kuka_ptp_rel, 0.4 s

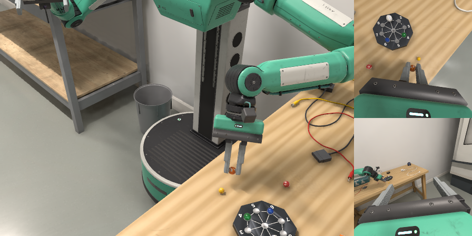R joints 41 34 -27 120 -106 48 -9, 592 -66 305, 48 87 -13, 88 -48 3, 110. L joints -13 74 7 120 -133 78 63, 491 539 54, 41 27 -87, 55 -83 0, 16. Torso joints 599. Camera 984 846 655, -55 -55 -62, -71 71 0

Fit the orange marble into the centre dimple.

R: PTP_REL {A1 -0.01, A2 0.01, A3 0.02, A4 -0.02, A5 0.05, A6 -0.02, A7 -0.05}
L: PTP_REL {A1 -1.46, A2 0.79, A3 6.42, A4 -9.88, A5 3.33, A6 -3.10, A7 -8.25}
L: GRIP(0.0)
